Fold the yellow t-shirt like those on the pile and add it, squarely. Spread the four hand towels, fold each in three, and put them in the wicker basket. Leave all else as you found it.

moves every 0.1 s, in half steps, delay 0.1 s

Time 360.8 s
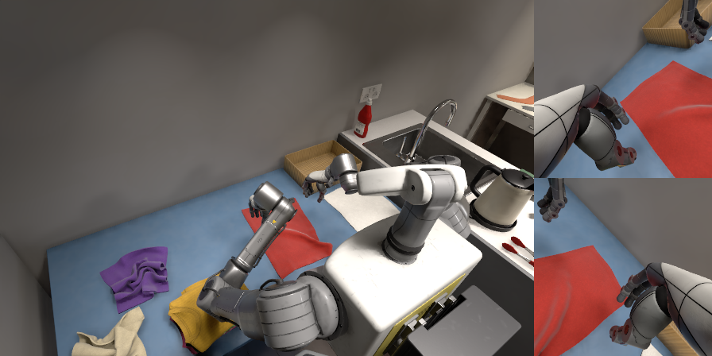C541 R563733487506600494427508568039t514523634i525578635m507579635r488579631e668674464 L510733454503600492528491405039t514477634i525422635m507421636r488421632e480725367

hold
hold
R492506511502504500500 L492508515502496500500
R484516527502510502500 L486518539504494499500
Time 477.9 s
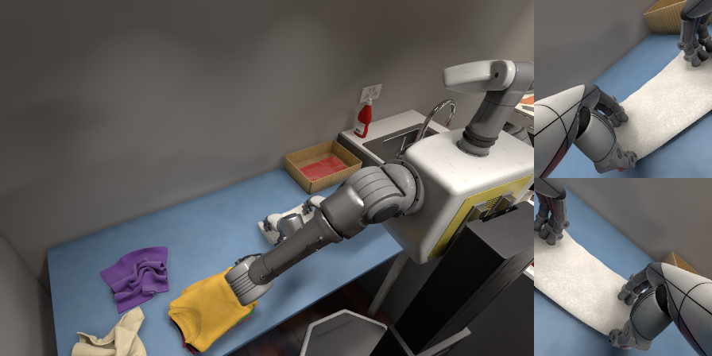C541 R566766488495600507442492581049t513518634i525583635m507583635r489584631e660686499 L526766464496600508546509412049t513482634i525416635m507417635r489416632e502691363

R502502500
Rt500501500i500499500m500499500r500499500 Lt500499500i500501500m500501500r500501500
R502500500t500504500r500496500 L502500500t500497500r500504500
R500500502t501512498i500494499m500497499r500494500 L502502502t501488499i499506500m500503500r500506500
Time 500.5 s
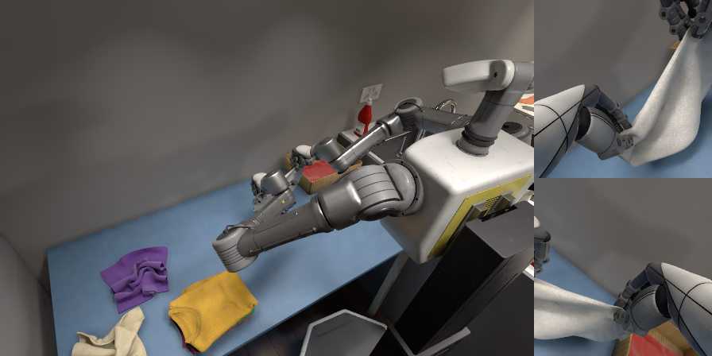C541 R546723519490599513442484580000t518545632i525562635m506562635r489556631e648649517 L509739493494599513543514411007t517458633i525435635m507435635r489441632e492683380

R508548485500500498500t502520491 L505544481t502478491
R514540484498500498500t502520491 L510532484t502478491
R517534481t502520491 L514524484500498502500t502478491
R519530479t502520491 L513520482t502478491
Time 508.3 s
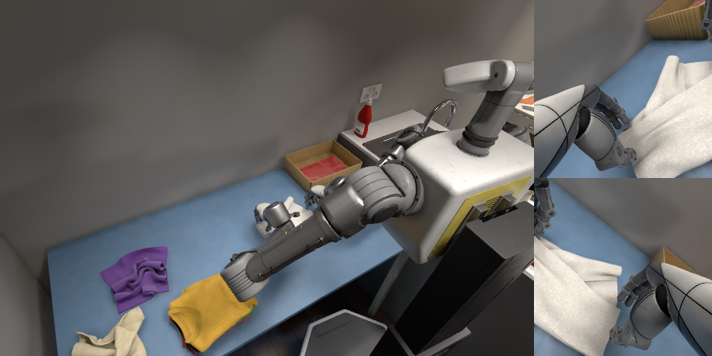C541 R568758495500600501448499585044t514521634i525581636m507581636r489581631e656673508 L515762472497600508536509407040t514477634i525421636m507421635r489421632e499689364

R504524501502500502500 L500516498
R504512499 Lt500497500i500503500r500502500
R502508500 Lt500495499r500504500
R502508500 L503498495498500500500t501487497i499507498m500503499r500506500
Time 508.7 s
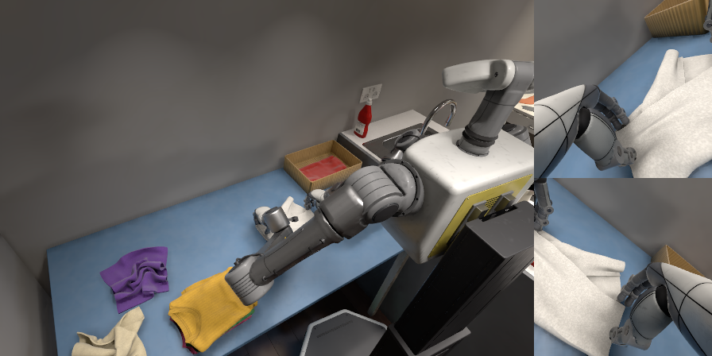C541 R568764495499600503448497585044t514521634i525581636m507581636r489581631e656677506 L514766473496599510536510407038t514477634i525422636m507422635r489422632e502692363

R502508500 L503500495t502479494i499511497m500506498r500506500
R502506500 L503498495t502479494i499512497m500507498
R504506499 L505498493498500498500t500486496m500506499
R504504497 L505498491t499493498i500506499m500504500r500503500
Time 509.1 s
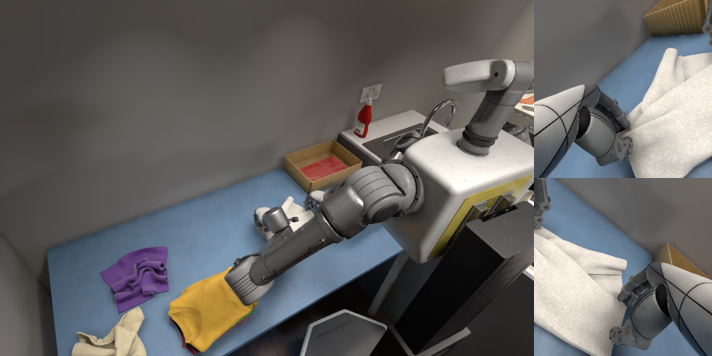C541 R568766496499600503448497585044t514521634i525581636m507581636r489581631e656678505 L515766472496600509536510407012t518458630i524433633m507427633r489428632e502691363

R502504498 L507498493498500498500t499495499i500505499m500504500r500503500
L505498493t499495499i500505499m500504500r500504500
R502502500 L505498493498500500500t499494499i499506499m500504500r500503500
R502502500 L505500493496500501500t499493498i499507499m500504500r500504500e491494507
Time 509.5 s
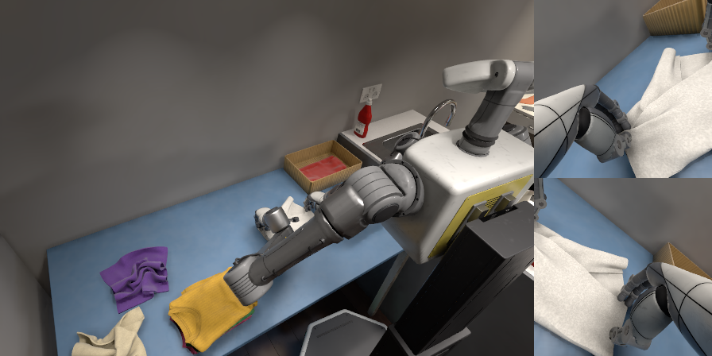C541 R568767495499600503448497585044t514521634i525581636m507581636r489581631e656679504 L515766470498600507537508407003t518454629i524436633m507432633r489432632e501691362

L505500493t499492497m500504499
R502500500 Lt500491497i499508498m500504499r500504500
R502500500 L503498495500500498500t500490496i499509497m500504499
Lt500490496
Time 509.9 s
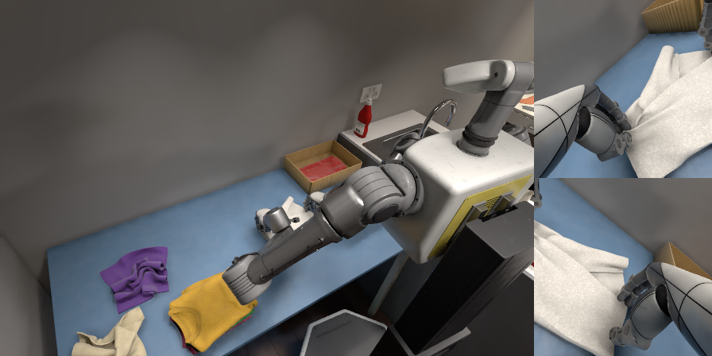C541 R568767495499600503448497585044t514521634i525581636m507581636r489581631e656679504 L516766469497600506537506407002t518454630i524437634m507435633r489436632e500690363

L504498497498500500500t500489496i499510497m499503499r500502500
Lt500489496
Lt500489496m500503500
L502498500t500488495i499510496m500503499r500501500
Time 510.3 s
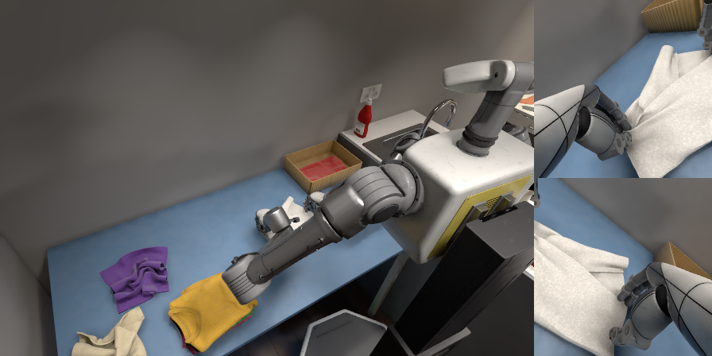C541 R568767495499600503448497585044t514521634i525581636m507581636r489581631e656679504 L516766469498600505537505407000t518454631i524437634m506437633r489439632e500690363

Lt500488495i499511496m500504499r500501500
Lt500488495
Lt500488495r500501500
Lt500487495
Lt500487495
R502500498 Lt500487495
Lt501487495i499512496r500501500
R502502500 Lt501487495m500504499
Lt501487495
Lt501487495
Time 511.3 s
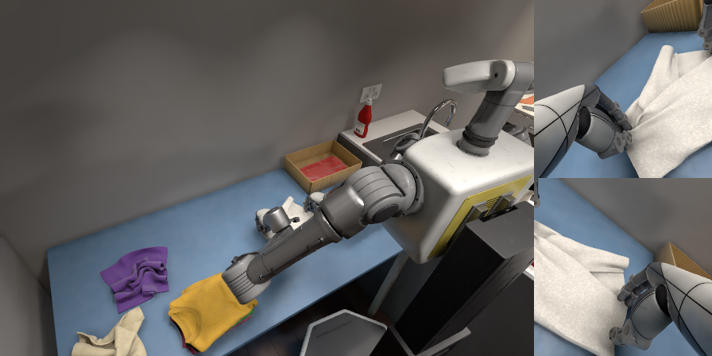C541 R568768495499600503448497585044t514521634i525581635m507581636r489581631e656679504 L516766469498600505537505407000t518453631i525438635m506438634r489441632e500690363

R504500497t500502500i500499500m500499500r500497500 Lt501486494r500501500
Rt501509499i500495499m500497499r500494500 Lt501486494
R504500497t501518496i499490498m500495498 Lt501486494i498513495m500504498
R504502497t502526493i499486497m500492498r500496500 Lt501486494
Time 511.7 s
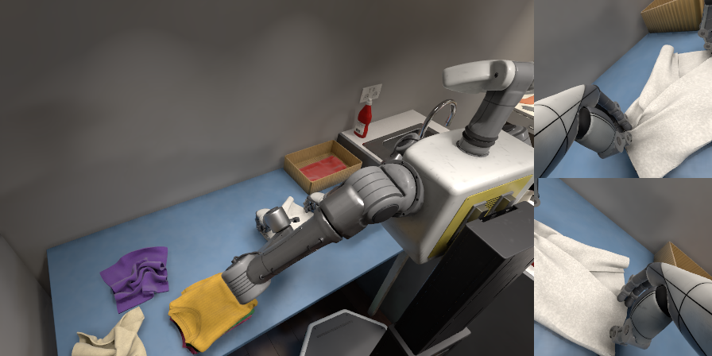C541 R568768495499600503448497585033t515528633i525576635m507578635r489576631e656679504 L516766469498600505537505407000t518453632i525438635m506439634r489442632e500690363

R505502495t502521494i499488498m500493499r500497500 Lt501486494
Rt500514496i499491498m500494499r500496500 Lt501486494
R503500495t499508498i500492498m500494499r500495500 Lt501486494
R504502497t499507498r500495500 Lt501486494
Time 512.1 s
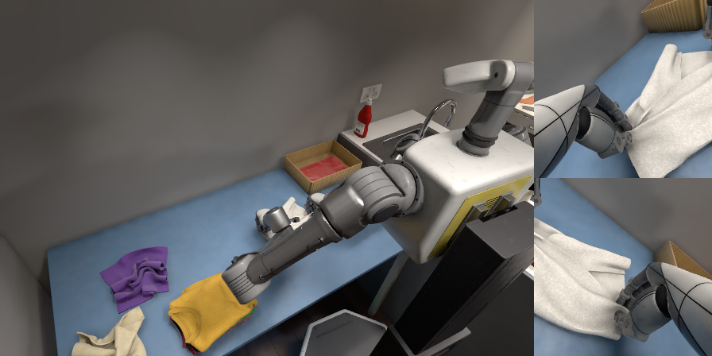C541 R569768495499600503448497585008t518545629i524568633m507571633r489572631e656680504 L516766469498600505537505407000t518453632i525438635m507439634r489442632e500690363

R504502497t499508498i500491498m500495500r500496500 Lt501486494
R505500495t499508497i499491498r500497500 Lt501486494
R505500495t500509497i499490498m499495500r500497500 Lt501486494
R503502495t500510496i499489497m499495499r500497500 Lt501486494
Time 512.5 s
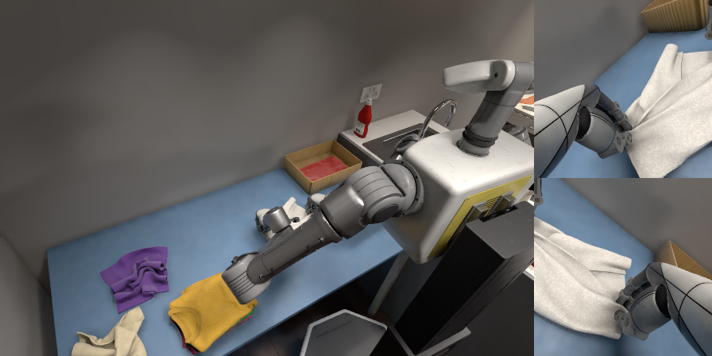C541 R569769494498600503448497585005t518546630i524567634m507568634r489567631e656680503 L516766469498600505537505407000t518453632i525438635m507439634r489442632e500690363

R504502497t500511496i499489497m500495499r500497500 Lt501486494
R505502495t500512496i499488497m500495499r500497500 Lt501486494
Rt500512496 Lt501486494
R505502495500500500500t500512495i499487496m500494498r500498500 Lt501486494
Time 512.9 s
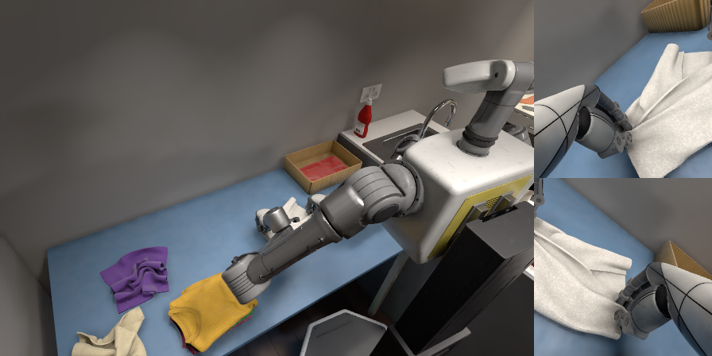C541 R569769494498600503448496585004t518546630i525566635m506566634r489564631e657680503 L516766469498600505537505407000t518453632i525438635m507439634r489442632e500690363

R505504495t500513495i498486496m500493498r500498500 Lt501486494
Rt500514495 Lt501486494
R506502497t501514495 Lt501486494
Rt501515494i499486495m499493497r500498500 Lt501486494
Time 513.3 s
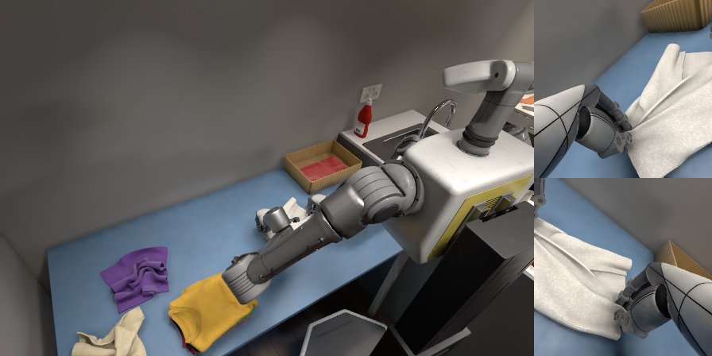C541 R569768493498600503448496585003t518546631i524566635m507565635r489562631e657681503 L516766469498600505537505407000t518453632i525438635m507439634r489442632e500690363

Rt501515494i499485495m499492497 Lt501486494
Rt501515494 Lt501486494
Rt501515493m500492497 Lt501486494
Rt501516493r500499500 Lt501486494
Rt501516493 Lt501486494
Rt501516493 Lt501486494
Rt501516493i497485494m500492497 Lt501486494
Rt501516493 Lt501486494
Rt501516493 Lt501486494
R504502497t501516493 L502498500t501486494
R504496497t501516493 L502494500t501486494
